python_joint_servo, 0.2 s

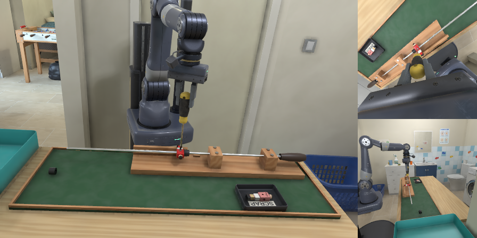R joints 1 17 75 0 88 35, 470 -4 1034, 0 0 -100, -58 -81 0, 31. Torso joints 387. Base. Camera 1200 -274 1332, -86 30 -42, 29 95 8
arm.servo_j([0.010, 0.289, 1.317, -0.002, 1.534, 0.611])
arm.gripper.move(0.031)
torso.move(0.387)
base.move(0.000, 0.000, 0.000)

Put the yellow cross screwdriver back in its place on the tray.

arm.servo_j([0.010, 0.292, 1.322, -0.005, 1.530, 0.673])
arm.gripper.move(0.021)
